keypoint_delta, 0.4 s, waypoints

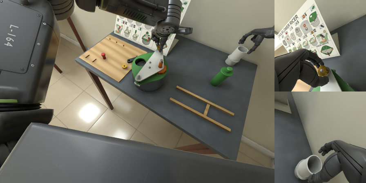R 553 375 478, 0 100 0, -3 0 100, 63, tips 13 2 104, 20 77 106, 5 77 105, -9 33 55, -18 33 50. L 108 351 446, 0 100 -1, -2 -1 -100, 30, tips 13 -18 105, 20 -60 106, 5 -61 105, -8 -34 55, -18 -33 50. Base. Head 10 60. Camera 486, 0 87 50, 100 0 0

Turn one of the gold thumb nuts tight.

R500500500501501496501501505t500500500i501500500m500500500r500500500l500500500 L503499497515500528483499478t500493499i500505499m500505499r500500500l500500500 B500500500
